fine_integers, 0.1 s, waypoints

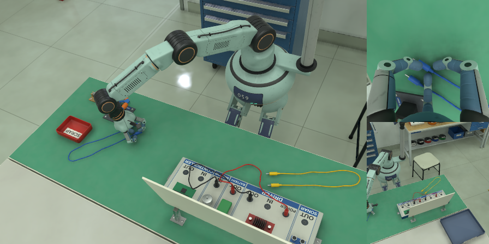R 484 -328 6, -24 19 -95, 76 -57 -31, 24, tips 0 -20 131, 17 10 132, -17 10 133. Base. Camera 1199 421 1191, -54 -38 -75, -48 87 -9
48444,-32773,580,-25502,-12739,1843,2411,0,-2043,13113,1717,987,13247,-1727,996,13256,0,0,0

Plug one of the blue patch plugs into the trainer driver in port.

48484,-32858,-117,-25481,-12844,1887,1682,0,-1710,13308,1317,787,13247,-1327,796,13256,-5,13,2
